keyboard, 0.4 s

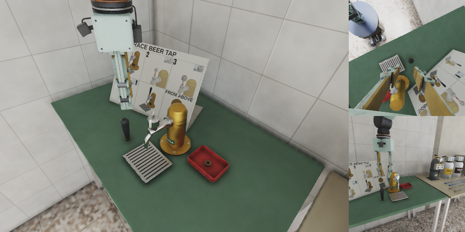R -135 341 483, 0 100 -1, -15 1 99, 50. Camera 558, 3 65 76, 100 -4 0

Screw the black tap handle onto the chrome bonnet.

> a16 f37 w12 q33
